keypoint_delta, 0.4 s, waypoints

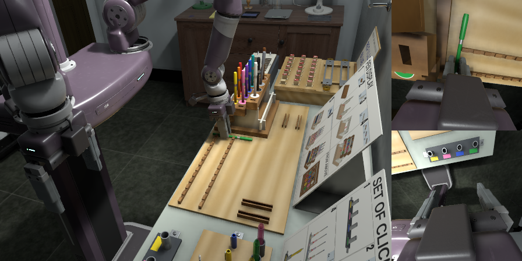R -234 365 401, 0 100 0, -35 0 -94, 94. L 54 632 908, 14 99 -5, -38 1 -93, 16. Base. Camera 1459, -4 56 83, 100 8 0

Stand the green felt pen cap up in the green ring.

R500500500 L500507500499499499499499499 B500500500
